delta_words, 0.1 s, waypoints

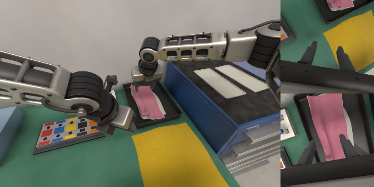R 18 349 457, -7 94 32, 98 0 21, 59. L -50 340 245, 24 92 31, 92 -11 -38, 49. Base. Head -20 40. Camera 466, 0 64 77, 100 0 0

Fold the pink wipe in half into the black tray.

R right 7 down 9 near 14 tipaway 0 open 3 L right 6 down 2 near 19 tipaway 1 cw 11 tipleft 1 close 3 B500500500 E500501
